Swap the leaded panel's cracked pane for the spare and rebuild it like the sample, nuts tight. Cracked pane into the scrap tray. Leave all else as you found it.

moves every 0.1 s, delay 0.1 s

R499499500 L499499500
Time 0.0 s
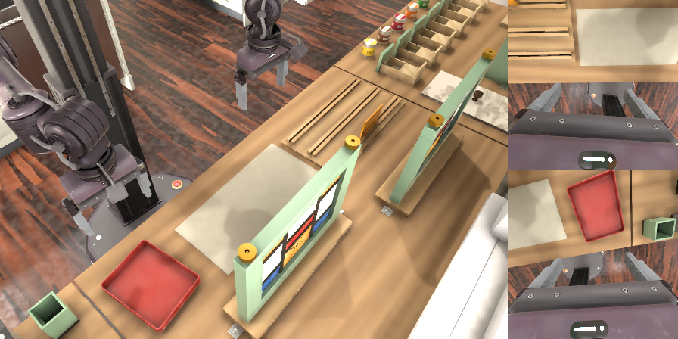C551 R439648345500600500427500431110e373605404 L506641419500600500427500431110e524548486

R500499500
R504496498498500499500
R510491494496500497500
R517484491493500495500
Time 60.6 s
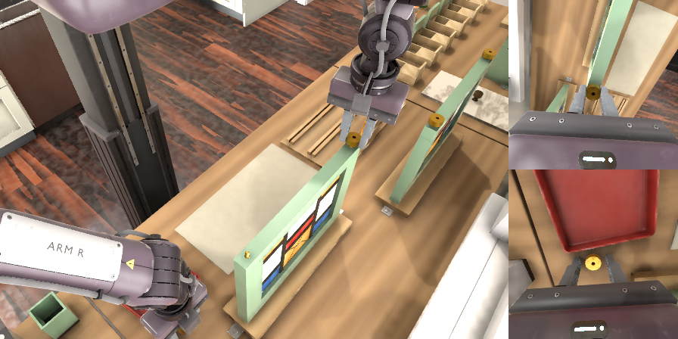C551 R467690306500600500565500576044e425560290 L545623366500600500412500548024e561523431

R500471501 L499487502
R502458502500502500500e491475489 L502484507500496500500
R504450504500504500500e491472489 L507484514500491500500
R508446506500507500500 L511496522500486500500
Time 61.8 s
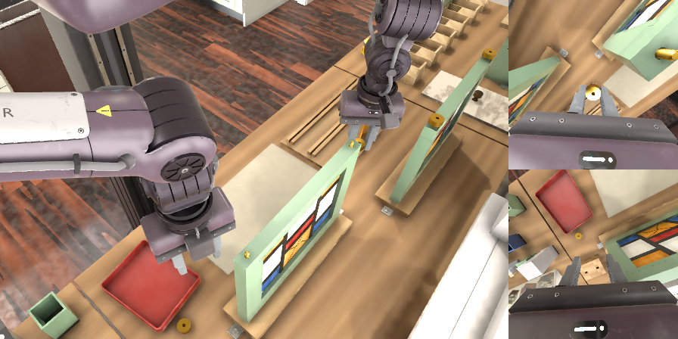C551 R483629315500600500591500541044e422533283 L556652385500600500400500503024e562538445

R532474520500526500500e541478508 L504553509500495500500
R534482521500529501500e543480511 L503553508499495499500e494528485
R535487522500530500500e544480515 L503552506499495499500e492529484
R535491522500531500500e543482519 L502547505e490529484
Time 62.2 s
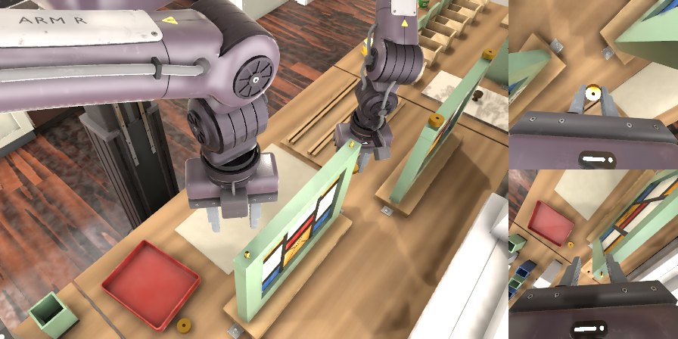C551 R498620324500600500600500499044e441523287 L559676389500600500400500495024e559551439

R535493522500531500500e540492520 L500539504500498500500e490526485
R534495522500530500500e537496521 L499527502
R532497520500529499500e533498521 L499517501
R530505518500527499500e529506520 L499508500
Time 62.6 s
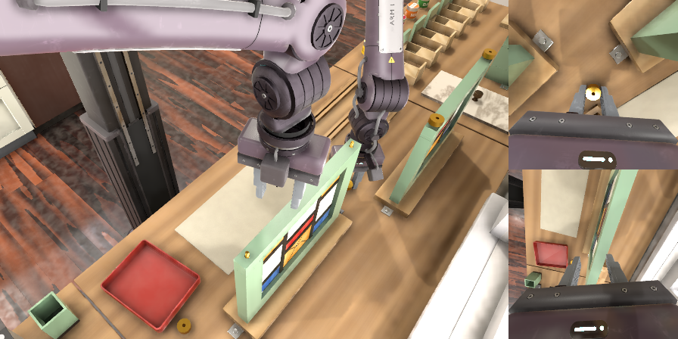C551 R514618334500600499589500454044e457520297 L559690390500600500400500493024e556559434

R526515517501523500500e528516521
R517524511501515500500
R506531504500506499500
R499525500
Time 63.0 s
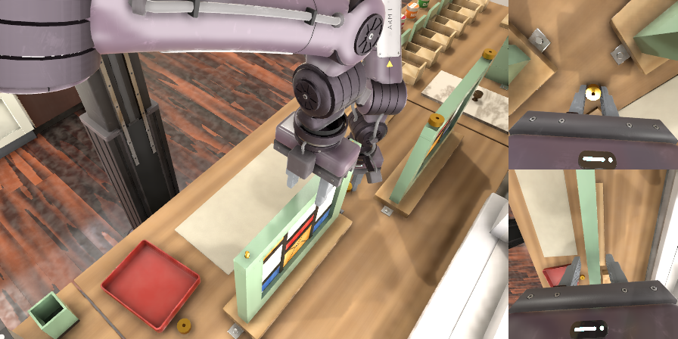C551 R522628339499600500576501435044e466528303 L559690390500600500400500493024e556560434

R497510499
hold
hold
hold
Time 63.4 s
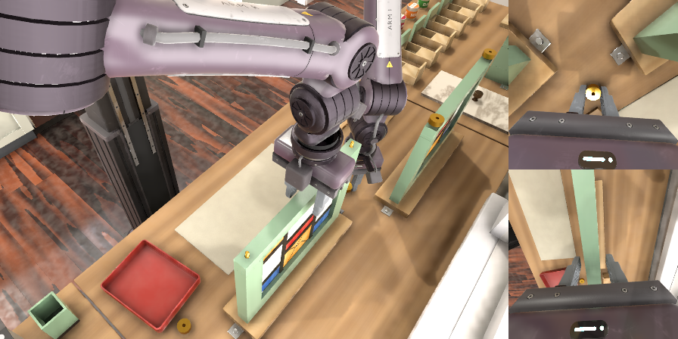C551 R522631339500600500576500435044e466529303 L559690390500600500400500493024e556560434

hold
hold
R499500498
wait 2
L499499500500500500518
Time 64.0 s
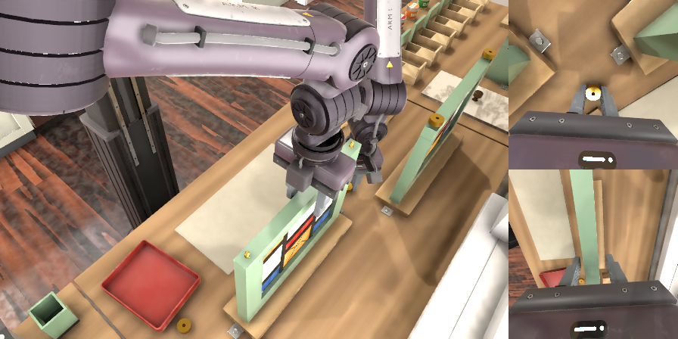C551 R522631338500600500576500435044e466529303 L559690390500600500400500493024e556560434

hold
hold
hold
hold
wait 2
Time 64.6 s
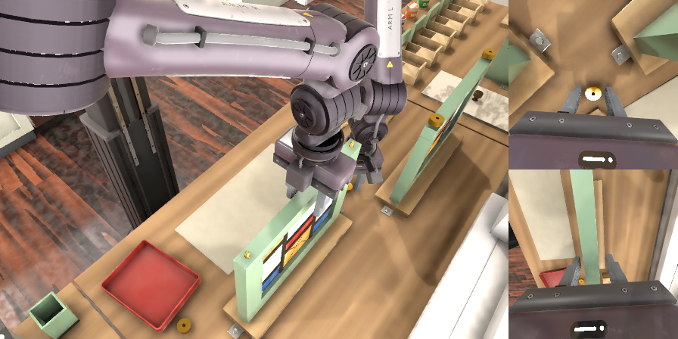C551 R522631338500600500576500435044e466529303 L559690390500600500400500493042e556560434

L499491500
L499479500
L498465499500502499500
L497454497500505500500
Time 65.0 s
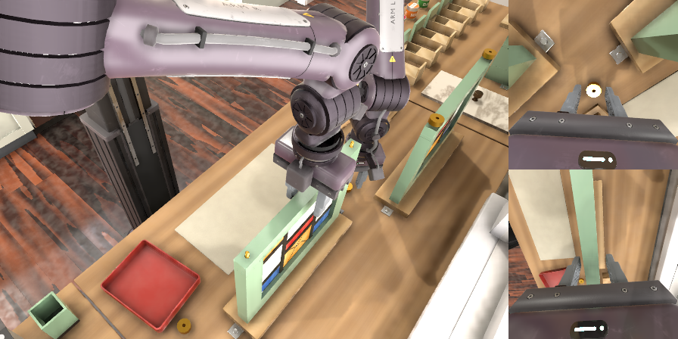C551 R522631338500600500576500435044e466529303 L559684390500600500400500493042e558554437

L497449495500508500500e510467510
L497448494500511500500
L496449493500514500500
L495450492501514500500
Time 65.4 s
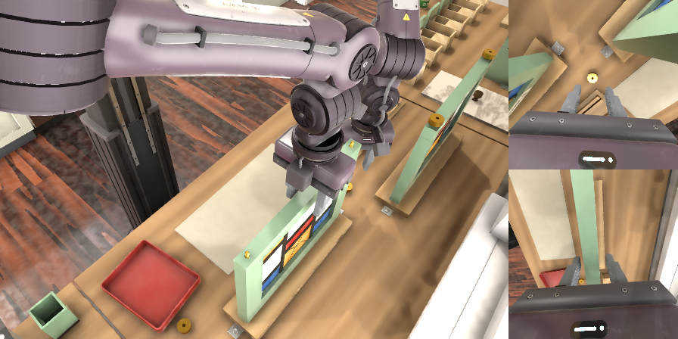C551 R522631338500600500576500435044e466529303 L558662387501600500400501507042e562540443

L495450491501514500500
L496450491500515500500e501472502
L496450492500515500500
L496450492501515501500
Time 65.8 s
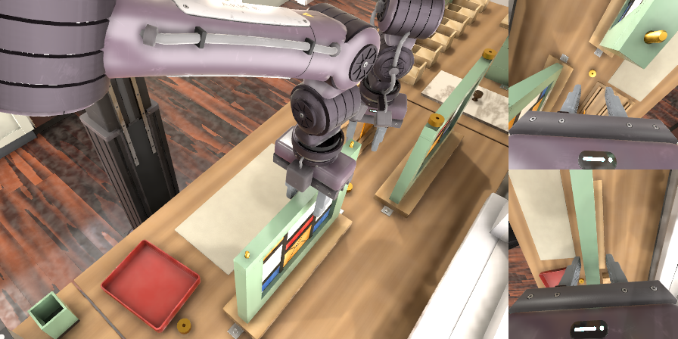C551 R522631338500600500576500435044e466529303 L557640383501600499405501530042e562528446

L495451492501515501500
L495450491500515500500e498476500
L495451491500515500500e497475498
L495452491501515500500e497477497
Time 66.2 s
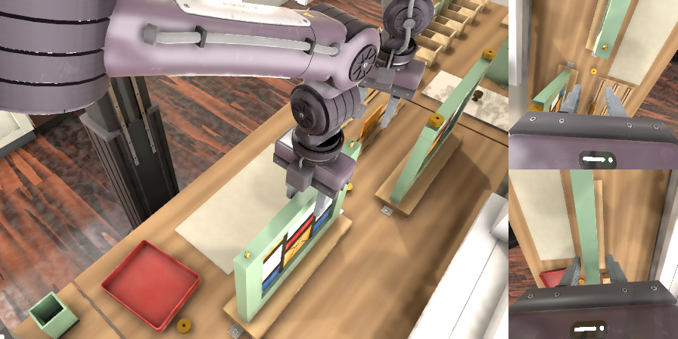C551 R522631338500600500576500435044e466529303 L556618380500600499414501551042e561518447

L496460493500513500500e496479496
L497473495500509500500e495479494
L497486497e496485493
L498494499500501500500
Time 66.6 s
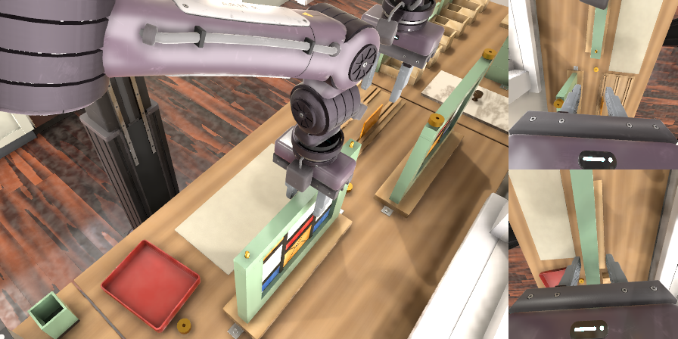C551 R522631338500600500576500435044e466529303 L555603377500600500424501565042e560509447

hold
hold
hold
hold
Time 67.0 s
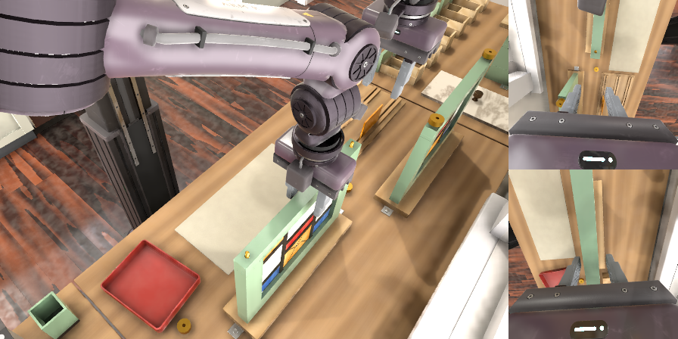C551 R522631338500600500576500435044e466529303 L555602377500600500424500565042e559509447

hold
L497499499
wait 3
R498499500500500500460 L498499500500500500486
R498499500500500500460
R498499500500500500460
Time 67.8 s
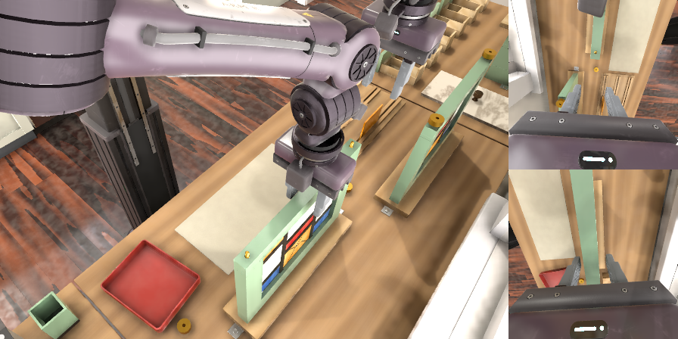C551 R522631338500600500576500435044e466529303 L554602377500600500424500565042e559509447

hold
R499499500500500500471
hold
R499497499 L499500499
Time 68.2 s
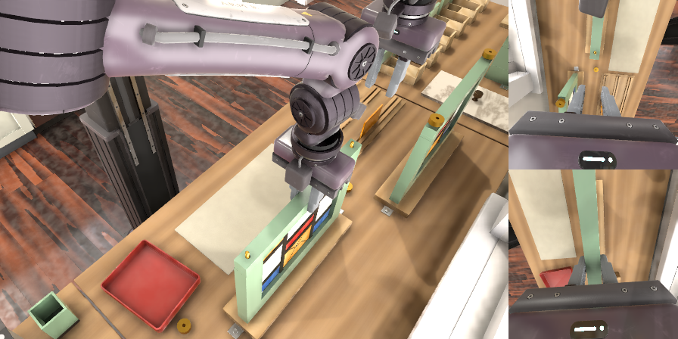C551 R522631338499600500576501435023e466529303 L554602377500600499424500565028e559509447

R499490500500501499500
R498480501
R498469501
R497464502e498473501
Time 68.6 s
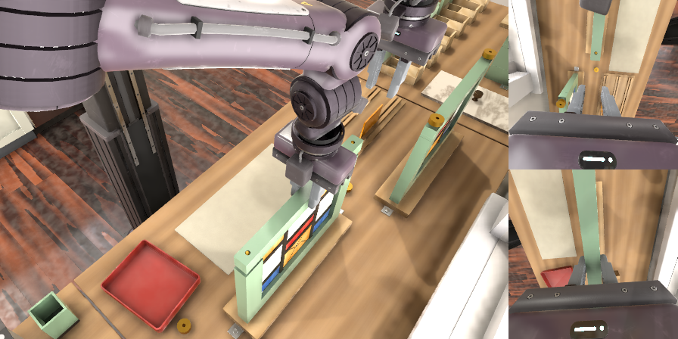C551 R522625339500600500576500435023e464525302 L555602376500600500424500565028e560509446

R494469507e499471503
R489483514e501484504
R485507522
R482527527 L499499500
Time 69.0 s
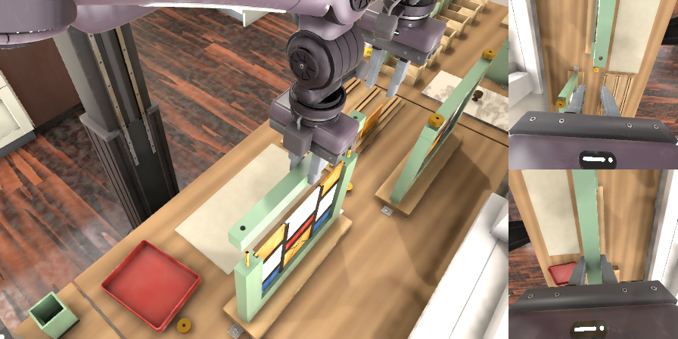C551 R520615342500600500575500434023e464517302 L554602376500600500424500565028e560509446

R479537530
R479540531 L497500498
R479541531 L490503492
R479540531 L482506483
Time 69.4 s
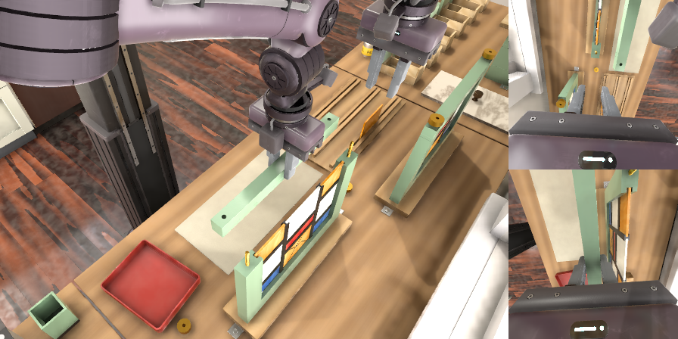C551 R511632356500600500575500434023e469531307 L554603376500600499424500565028e560509445

R479540530 L473510471
R479541529 L467513462
R479541529 L464515460
R479541530 L463515460e489508448
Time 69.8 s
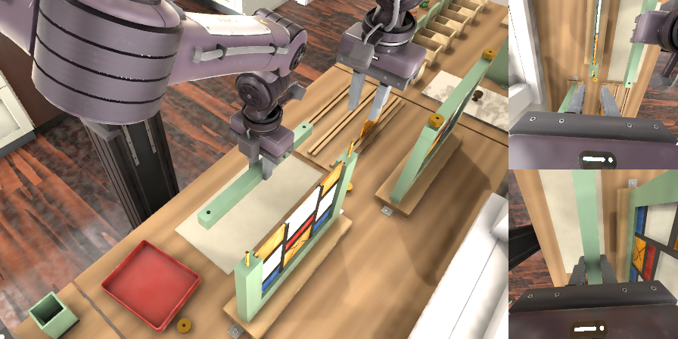C551 R502651370500600500575500434023e474546315 L542608362500600500424500565028e559512426

R480541531500499500500 L463516461e485509449
R481541531e498540523 L465519463e483514452
R481542529e489546520 L470526468
R483542525e483546519 L476533475
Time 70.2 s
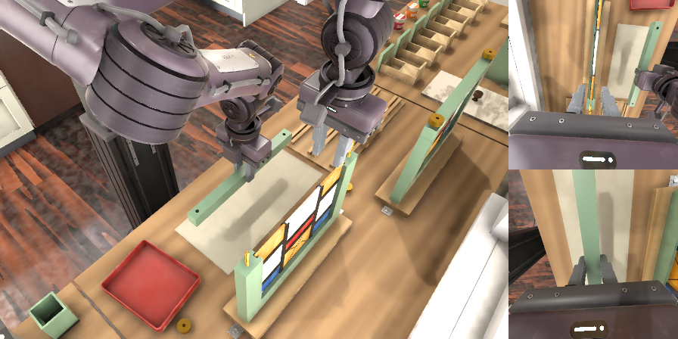C551 R494670384500600500576500435023e473564326 L527616345500600500424500565028e552517405

R488538518e480540516 L487539487
R492531511e482530512 L496539497
R496522505e489517507 L501532501
R499513502 L501521502
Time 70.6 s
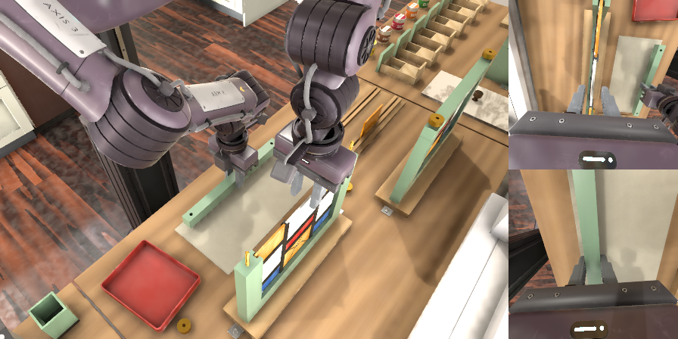C551 R489686390500600500576500435023e466577332 L522633340500600500424500565028e548527398

L500509501
R499500500
hold
L498499501
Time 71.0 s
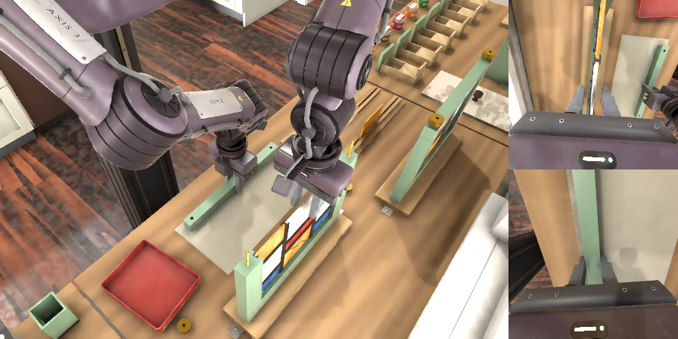C551 R489689391500600500576500435023e465578332 L523637340500600500424500565028e548529398

R499499500500500500521 L499499501500500500472
hold
hold
hold
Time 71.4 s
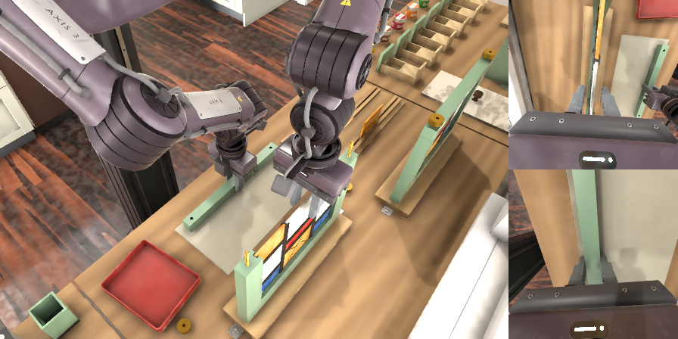C551 R489689391500600500576500435023e465578332 L523637340500600500424500565018e548529398

hold
hold
R499500500 L498497500
L498491500
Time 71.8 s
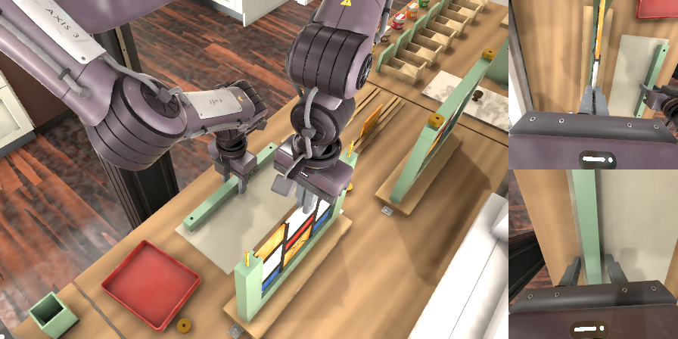C551 R489688391500600500576500435044e465578332 L523637340500600500424500565003e548529398

L499482501
L499471501
L498463501
L499461501
